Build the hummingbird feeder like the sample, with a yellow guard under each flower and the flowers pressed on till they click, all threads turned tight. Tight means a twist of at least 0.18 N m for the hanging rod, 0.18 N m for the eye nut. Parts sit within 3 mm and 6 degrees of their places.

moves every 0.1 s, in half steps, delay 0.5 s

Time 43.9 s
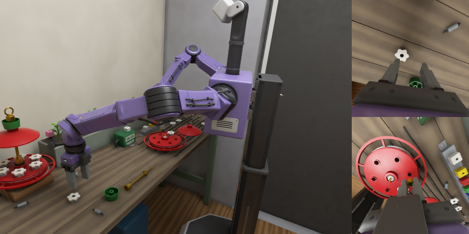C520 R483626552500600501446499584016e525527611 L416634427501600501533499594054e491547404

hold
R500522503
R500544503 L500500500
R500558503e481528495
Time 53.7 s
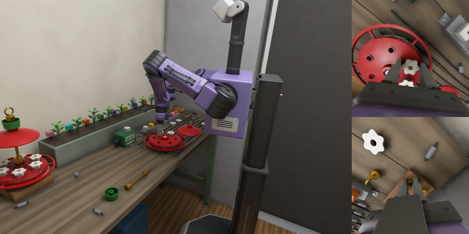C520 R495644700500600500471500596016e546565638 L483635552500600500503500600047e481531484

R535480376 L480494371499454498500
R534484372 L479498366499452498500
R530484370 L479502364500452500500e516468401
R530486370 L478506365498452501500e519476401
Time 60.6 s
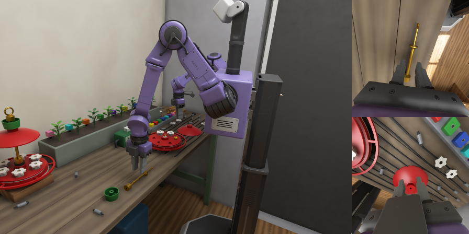C520 R511625595510599502470501595031e565538641 L467636457500600500588500452028e496503456

R513504633507500492500
R514504631507500492500
R513504633505500491500
R513506630504500492500
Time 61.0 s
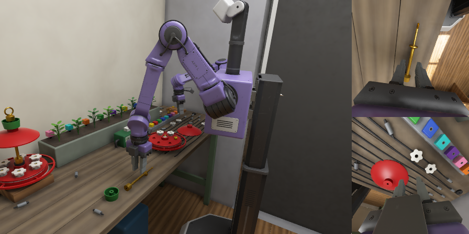C520 R513625618514599503470501595031e580547645 L467636457500600500588500452028e496503456

R513508630504500492500
R514508631505500493500
R514508631505500493500
R511510631505500493500
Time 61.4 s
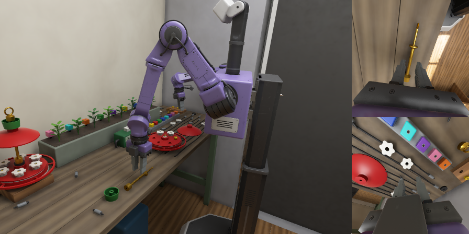C520 R516626640518598505470501595031e587554645 L467636457500600500588500452028e496503456

R511512631505500493500e450480501
R511514631505500493500e437486501
R510514627505500493500e430494499
R508514608505500493500
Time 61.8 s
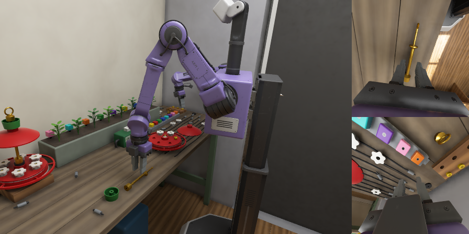C520 R518627662523597506470501595031e586554645 L467636457500600500588500452028e496503456

R506512582
R503506549
R501502524
hold
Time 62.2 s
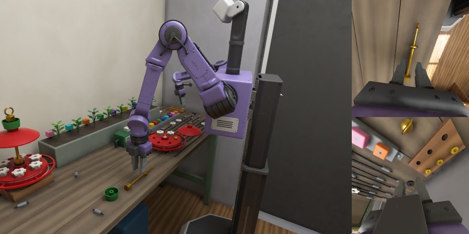C520 R521629685527596507470501595031e579550645 L467636457500600500588500452028e496502456

R501500502502500499500
R500500500
hold
R499506498
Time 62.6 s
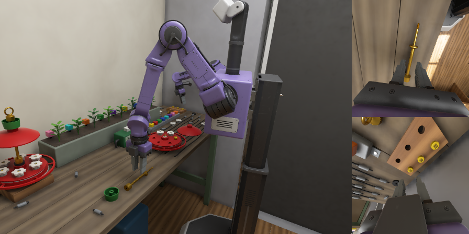C520 R522631698529595508470501595031e569550645 L467636457500600500588500452028e496503456

R499532498
R499560498
R500566500
R500552500
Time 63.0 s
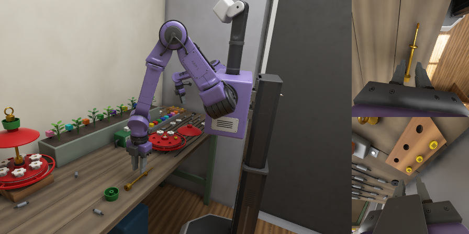C520 R522631698530595509470500595031e568550645 L467636457500600500588500452028e496503456

R500528500
R500510500501500502469
hold
R500500500500502500500
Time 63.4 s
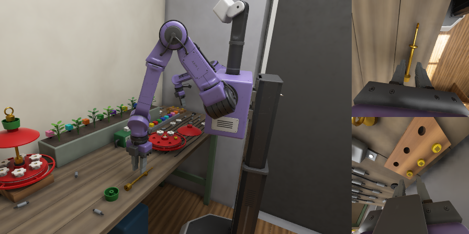C520 R522638698530595509470500595031e566552644 L467636457500600500588500452028e496503456

R500500500500502500500
hold
hold
hold
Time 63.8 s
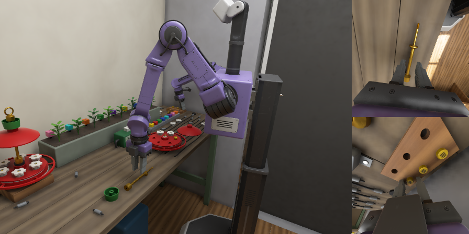C520 R522643698530595509470500595018e563554644 L467636457500600500588500452028e496503456

hold
hold
R500462500
R501428494500498500500
R503422465e559474507
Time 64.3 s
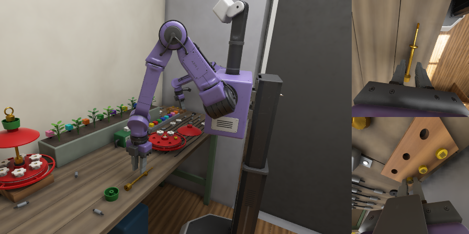C520 R522643698530595509471500596016e563554644 L467636457500600500588500452028e496503456

R506446427
R506470394
R500478378
R496482368
R491482365
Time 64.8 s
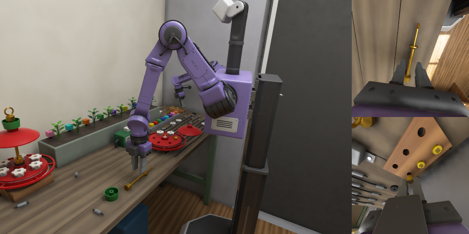C520 R521636698529595510470499596016e565552644 L467636457500600500588500452028e496503456

R485484364
R483486366e504494499
R481488365e486482498
R477488368e473476498
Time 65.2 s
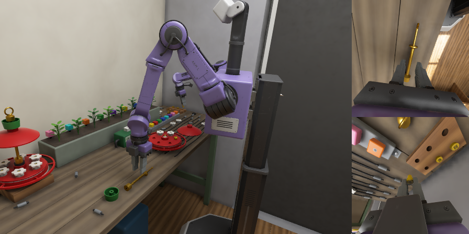C520 R522630680529595510470499595016e579550645 L467636457500600500588500452028e496503456

R475490367e455460495
R472490367e443456492
R471492365e430450486
R469492367e420450479
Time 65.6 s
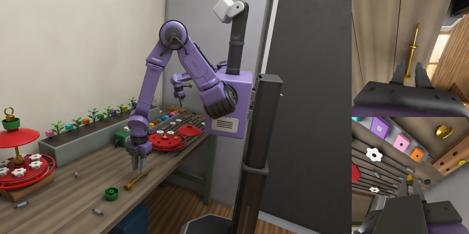C520 R519627657529595510470499595016e584551645 L467636457500600500588500452028e496503456

R469494367e413452474
R465494368e407456466
R463496369e401462458
R460496368e400466451
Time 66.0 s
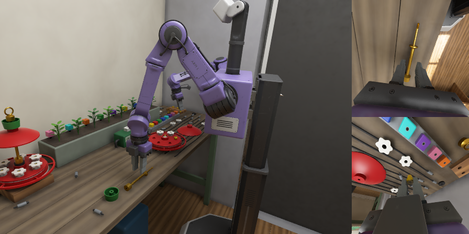C520 R515625634529595510470499595016e577545644 L467636457500600500588500452028e496503456

R460498368497500500500e398472445
R459498367e399478437
R456500369e402484430
R453500369e404490423
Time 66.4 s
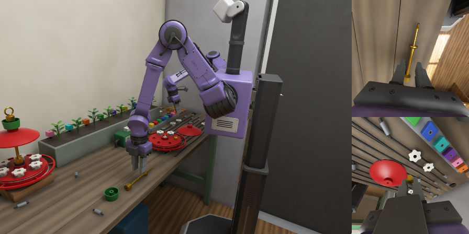C520 R509623612529595510470499595016e563536640 L467636457500600500588500452028e496502456

R450502371e410496418
R450502371e414504413
R447506374e420510408
R442506375e425516404
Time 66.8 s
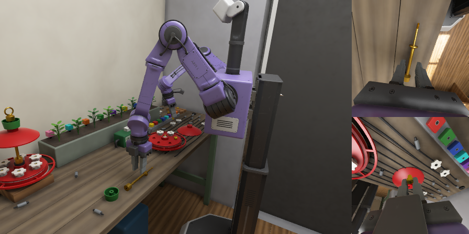C520 R501623590530595510470499595016e545530631 L467636457500600500588500452028e496502456

R438508376e429524400
R437510381e438532401
R442510400e450534414
R454510425
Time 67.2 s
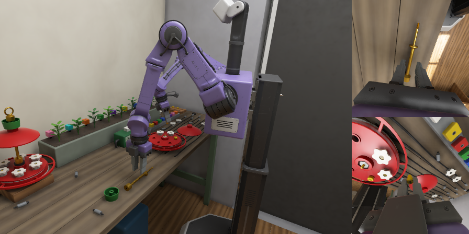C520 R493623568530595510470499595016e529529617 L467636457500600500588500452028e496503456

R473508455
R488504479
R497502492
hold
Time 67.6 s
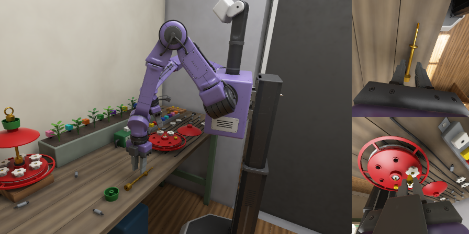C520 R482624548530595510470499595016e516532600 L467636457500600500588500452028e496503456

hold
R500522500
R500544500
R501558502
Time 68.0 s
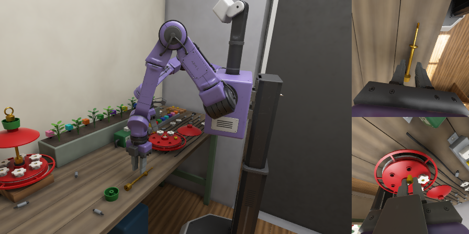C520 R477625540530595510470500595016e512536591 L467636457500600500588500452028e496503456

R500552500
R500534500
hold
hold
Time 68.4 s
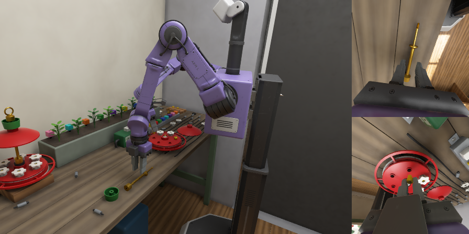C520 R477627540530595509470500595016e511536590 L467636457500600500588500452028e496503456

hold
hold
R500502500500500500512
hold
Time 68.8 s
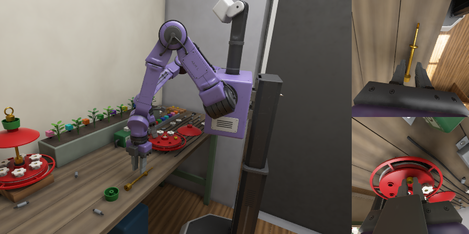C520 R477635540530595509470500595016e510541589 L467636457500600500588500452028e496503456

hold
hold
R500484500e503496508
R500456500e509480511
R505446519500500500503
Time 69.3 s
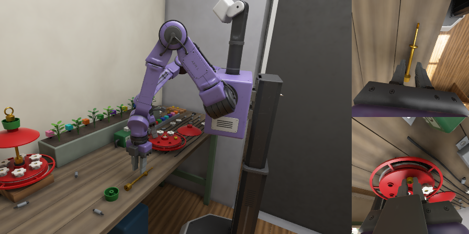C520 R477635540530595509470500595027e510541589 L467636457500600500588500452028e496503456

R512460554
R520484591
R525498615e540486590
R526502627
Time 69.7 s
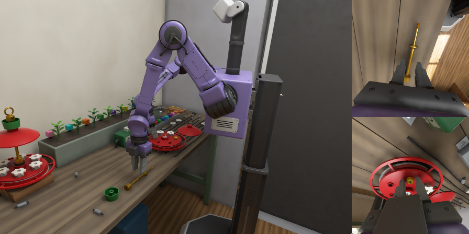C520 R477634540529595509470500595028e510541589 L467636457500600500588500452028e496503456

R528502630
R529502630e558494587
R529502630e563498583
R528502633e566504581
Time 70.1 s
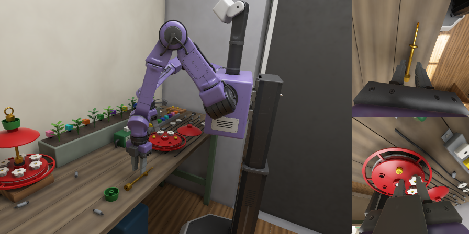C520 R479628550529595509470500595031e513536596 L467636456500600500588500452028e496503456

R528502633e567506572
R528502633e570508567
R528502630e571510561
R527502631e572514556
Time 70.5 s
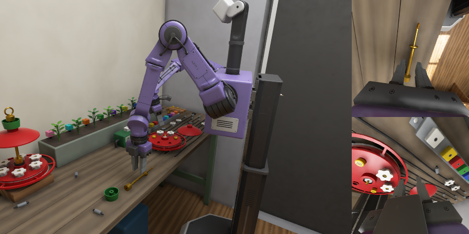C520 R484628572529595509470500595031e522534612 L467636457500600500588500452028e496503456

R527500631e570516550
R527502631e567518544
R527502631e565518538
R527502631e562522533
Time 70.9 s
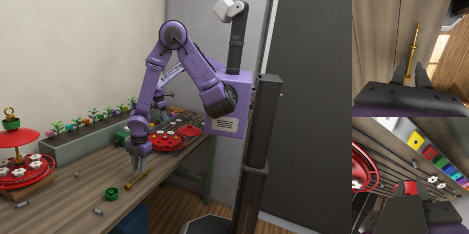C520 R489629596529595509470500595031e535535626 L467636457500600500588500452028e496503456

R528504633e558524528
R527502631e551524523
R527502631e543524519
R527502631
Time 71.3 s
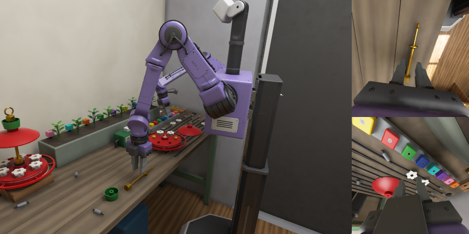C520 R494629618529595509470500595031e547538635 L467636457500600500588500452028e496503456

R527502631
R527502631
R527502631
R527502631e501524504
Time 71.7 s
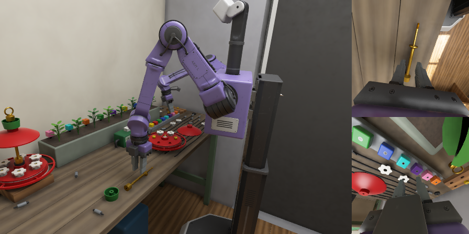C520 R499630641529595509470501595031e558542641 L467636457500600500588500452028e496503456

R526502630
R526504630
R524504631
R523504620
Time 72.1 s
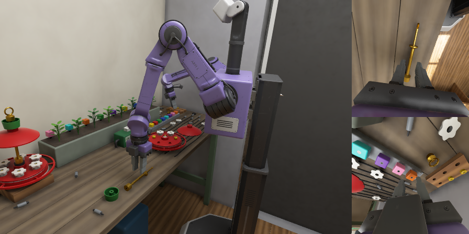C520 R504630664530595509470501595031e563545643 L467636457500600500588500452028e496503456

R518504598
R511502565
R502502534
hold
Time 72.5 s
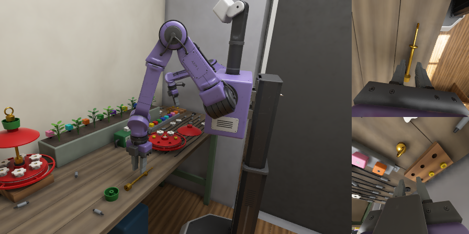C520 R509631687530595508470501595031e562549643 L467636457500600500588500452028e496503456

hold
hold
hold
R500532500
